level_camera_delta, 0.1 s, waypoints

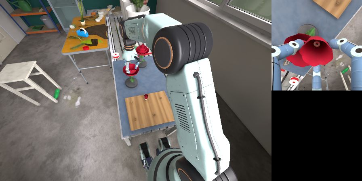R -38 471 519, 0 100 -1, -97 0 -25, 55, tips 0 -37 146, 31 17 146, -30 17 147. Base. Camera 742, 0 82 57, 100 0 0

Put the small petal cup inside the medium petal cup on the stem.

R501490560500499500485t500501499i497499499m502499500 B500500500
